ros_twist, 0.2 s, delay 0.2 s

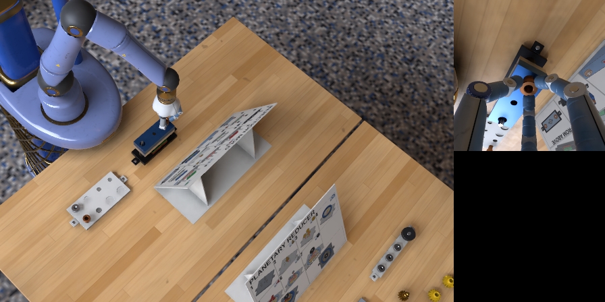R 346 204 118, -1 -1 -100, 100 0 -1, 19, tips 0 -18 146, 15 8 146, -16 8 146. Base. Camera 972 -423 1734, -22 38 -90, 73 67 11

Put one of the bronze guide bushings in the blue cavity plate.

twist: {linear: {x: -0.001, y: 0.001, z: -0.022}, angular: {x: 0.00, y: 0.00, z: 0.00}}
gripper: {position: 0.005}
thumb: {thumb_x: 0.000, thumb_y: 0.000, thumb_z: 0.000}
index: {index_x: 0.000, index_y: 0.000, index_z: 0.000}
middle: {middle_x: 0.000, middle_y: 0.000, middle_z: 0.000}
cmd_vel: {linear: {x: 0.000, y: 0.000}, angular: {z: 0.00}}
